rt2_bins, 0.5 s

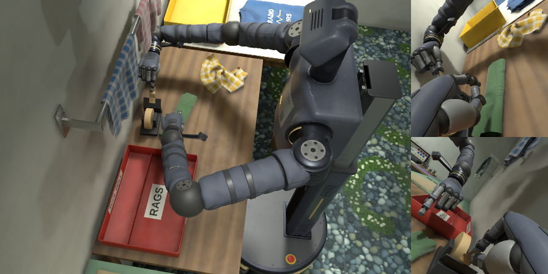R 588 -210 903, 0 64 -77, 0 77 64, 0, tips 14 41 125, 16 52 126, 7 45 63, -10 41 57, -22 42 51. L 470 -58 857, 4 -25 -97, -17 95 -26, 0, tips 32 -78 94, 29 -110 121, 5 -40 64, -10 -38 59, -22 -37 55. Base. Camera 316 765 2099, 3 -54 -84, -99 -10 3

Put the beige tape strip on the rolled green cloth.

0 128 141 135 128 128 128 255 128 128 128 128 128 128 128 128 128 128 130 127 128 128 128 128 128 128 128 128 128 255 128 128 128 128 128 128 128 128 128 128 128 128 128 128 128 128 128 128
